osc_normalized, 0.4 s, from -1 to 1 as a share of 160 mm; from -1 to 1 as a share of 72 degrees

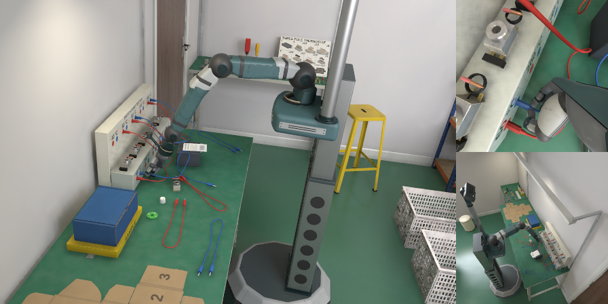R 654 231 829, 40 67 -62, 4 -69 -72, 0, tips 17 38 105, 19 53 107, 7 44 64. Base. Camera 48 1718 1824, 15 -87 -47, -97 -21 8

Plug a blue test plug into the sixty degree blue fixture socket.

[-0.017, 0.000, -0.001, 0.000, 0.000, 0.000, 0.99, -0.008, -0.085, 0.040, -0.020, 0.090, 0.047, 0.000, 0.001, 0.019, 0.000, 0.000, 0.000]
